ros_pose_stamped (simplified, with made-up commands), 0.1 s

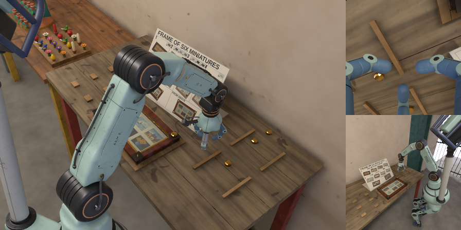R 428 -201 84, 1 1 -100, 99 12 1, 38, tips 0 -27 133, 24 14 133, -23 14 132. Base. Camera -453 -441 1075, 67 29 -69, 41 -91 1
pose: {position: {x: 0.4278, y: -0.2010, z: 0.0845}, orientation: {x: -0.662, y: -0.750, z: -0.007, w: 0.001}}
gripper: {position: 0.0384}
thumb: {thumb_x: 0.0000, thumb_y: -0.0273, thumb_z: 0.1331}
index: {index_x: 0.0238, index_y: 0.0139, index_z: 0.1327}
middle: {middle_x: -0.0231, middle_y: 0.0135, middle_z: 0.1324}
base: {forward: 0.0000, left: 0.0000, turn_left: 0.000}

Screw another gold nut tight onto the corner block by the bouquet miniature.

pose: {position: {x: 0.4245, y: -0.2401, z: 0.0847}, orientation: {x: -0.506, y: -0.862, z: -0.005, w: -0.002}}
gripper: {position: 0.0383}
thumb: {thumb_x: 0.0000, thumb_y: -0.0272, thumb_z: 0.1323}
index: {index_x: 0.0238, index_y: 0.0140, index_z: 0.1326}
middle: {middle_x: -0.0227, middle_y: 0.0143, middle_z: 0.1323}
